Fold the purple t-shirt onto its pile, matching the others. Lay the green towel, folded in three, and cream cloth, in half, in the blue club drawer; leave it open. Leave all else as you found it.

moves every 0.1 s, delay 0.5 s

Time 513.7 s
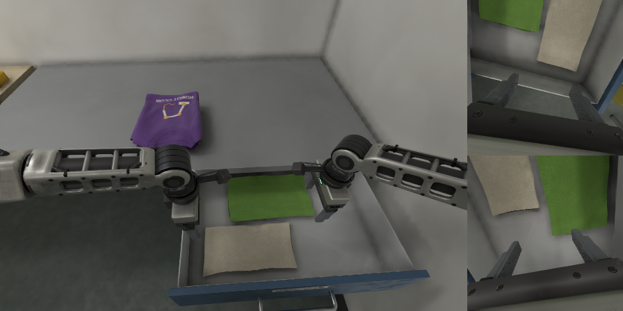C548 R556634329491599507491493599093e608557275 L475625314506600508509507401094e404554289 E500549

hold
R494489501501500499503 L494493501501500500503
R488478502502500499505 L488485503503500500505
R486473502503500498500 L486481504503500500500
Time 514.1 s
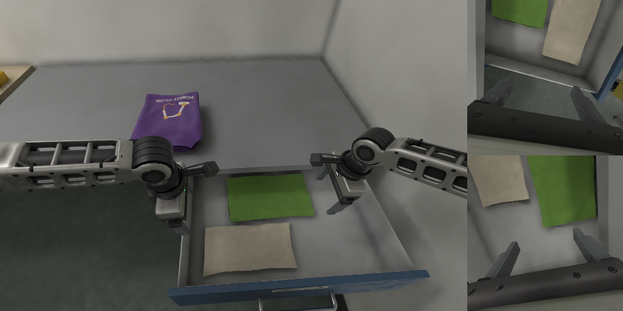C548 R562632333487599509492490599093e611556273 L471620314507599510509510401093e400550287 E500549

R487474502503500498500 L486482503503500501500
R487474502503501499500 L487482503503500501500
R486474502503501499505 L487483503503500500505
R486474502503500498500 L486482503503500500500
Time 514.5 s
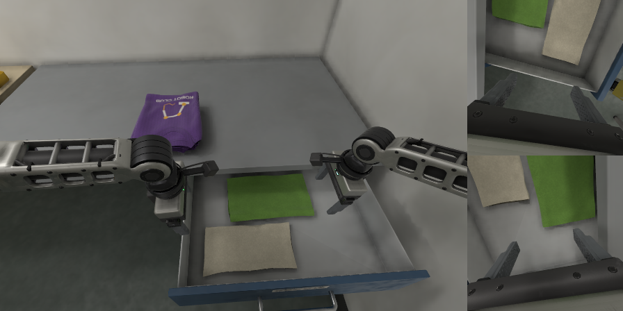C548 R560629333488599510492489599098e611554274 L469617314507599511509511401098e397548286 E500549

R486474503503500498500 L486482503503500500500
R487474502503500499500 L487482503503501501500
R487474502503500499505 L487482504502501501504
R486474502503500498500 L487483503502500500500
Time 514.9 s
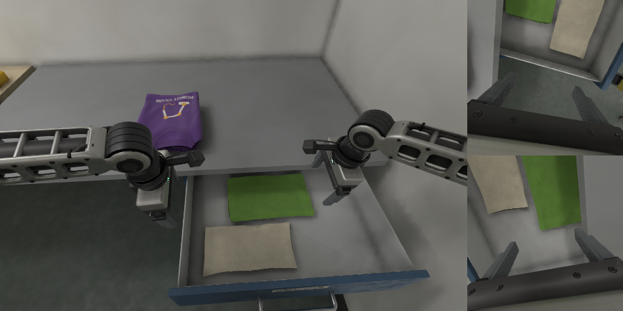C548 R555619334490598514492485599098e611552275 L464610315506599516509515402098e393545284 E500549

R486474503503500498500e493491512 L487483503503500500500
R486474503503500499500e493489512 L487482503503500500500
R488476502502500499500 L487483503503500501500
R492485501 L492490502
